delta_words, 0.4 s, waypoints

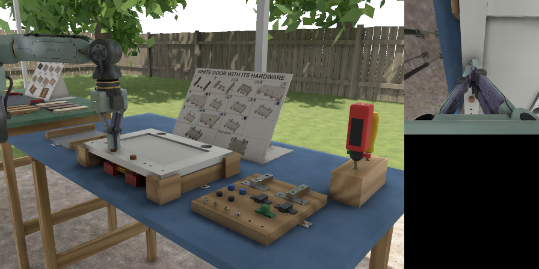R -249 268 925, 1 100 0, 70 -1 71, 0. Base. Camera 360, 0 26 97, 100 0 0

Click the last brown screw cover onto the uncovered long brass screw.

R right 2 down 2 tipnear 1 B501500500
